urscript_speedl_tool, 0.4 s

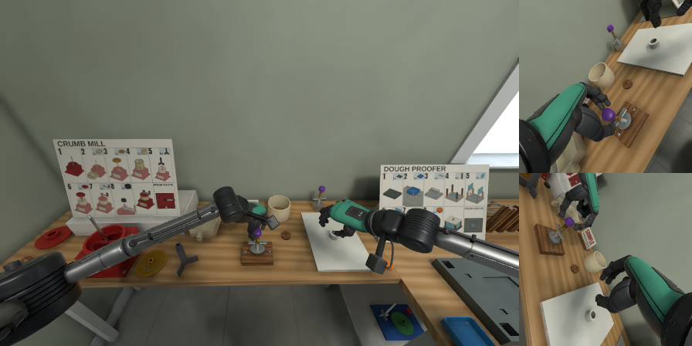R 219 423 352, 0 93 38, -68 -28 68, 29, tips 15 25 124, 24 69 125, 7 69 126, -9 40 66, -21 39 59. L -7 462 369, 1 100 -1, -46 0 -89, 36, tips 15 -22 124, 24 -72 126, 6 -72 125, -10 -40 66, -21 -39 60. Base. Camera 596, 0 54 84, 100 0 0

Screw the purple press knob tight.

speedl(in_tool([0.000, 0.000, 0.000, 0.00, 0.00, 0.00]), a=5) # right
rq_move(178) # right
set_thumb([0.000, 0.000, 0.000]) # right
set_index([0.000, 0.000, 0.000]) # right
set_middle([0.000, 0.000, 0.000]) # right
set_ring([0.000, 0.000, 0.000]) # right
set_little([0.000, 0.000, 0.000]) # right
speedl(in_tool([-0.002, -0.001, 0.001, 0.01, 0.00, -1.87]), a=5) # left
rq_move(174) # left
set_thumb([-0.001, -0.011, 0.000]) # left
set_index([0.000, 0.015, -0.002]) # left
set_middle([0.000, 0.010, 0.000]) # left
set_ring([0.000, 0.000, 0.000]) # left
set_little([0.000, 0.000, 0.000]) # left
set_base([0.000, 0.000, 0.000])
